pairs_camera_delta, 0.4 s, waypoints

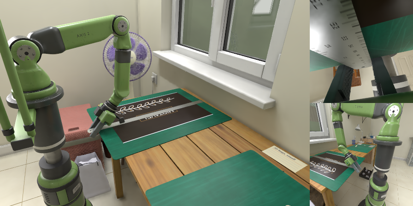R -284 141 913, -58 81 5, 48 39 -79, 30. Camera 516, 0 -90 -44

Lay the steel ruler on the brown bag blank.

position x=+0 y=+1 z=+1 rotation rx=+0.0 ry=+0.0 rz=+0.1 grip=+18
